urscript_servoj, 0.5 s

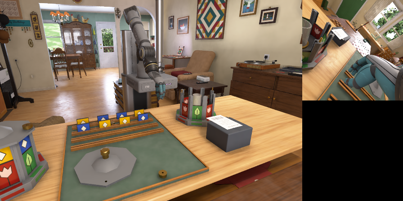R joints 61 28 45 117 -33 9 7, 502 -113 140, 0 0 -100, 100 -1 0, 18, tips 12 24 104, 17 55 106, 4 55 105. Torso joints 582. Base. Camera 1210 -458 381, -87 37 -32, 40 92 -2
servoj([1.0628, 0.4938, 0.7914, 2.0405, -0.5811, 0.1545, 0.1146])
rq_move(197)
set_thumb([0.012, 0.024, 0.104])
set_index([0.017, 0.055, 0.106])
set_middle([0.004, 0.055, 0.105])
set_torso([0.582])
set_base([0.000, 0.000, 0.0000])

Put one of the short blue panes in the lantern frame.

servoj([1.2345, 0.6815, 0.7451, 2.0316, -0.6637, 0.0595, -0.0537])
rq_move(196)
set_thumb([0.013, 0.024, 0.104])
set_index([0.018, 0.055, 0.106])
set_middle([0.004, 0.055, 0.106])
set_base([0.000, 0.000, -0.0001])
